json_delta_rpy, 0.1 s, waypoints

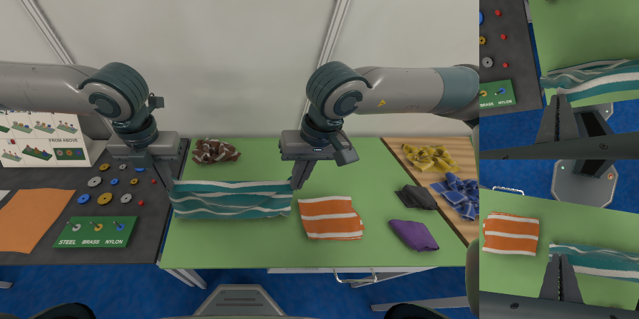R 402 -151 1071, 0 0 -100, -2 100 0, 3. L 399 193 1071, 1 1 -100, 1 -100 -1, 3. Base. Head 0 48. Camera 134 0 1467, 67 0 -75, 0 -100 0

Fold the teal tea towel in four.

{"right": {"position": {"x": 14.9, "y": -0.1, "z": -20.8}, "rotation": {"roll": 0.1, "pitch": 0.1, "yaw": -0.5}, "grip": 0.05}, "left": {"position": {"x": 15.3, "y": 0.0, "z": -21.1}, "rotation": {"roll": -0.5, "pitch": 0.2, "yaw": -0.7}, "grip": 0.05}, "base": {"forward": 0.0, "left": 0.1, "turn_left": 0.0}, "head": {"pan": 0.2, "tilt": 0.0}}
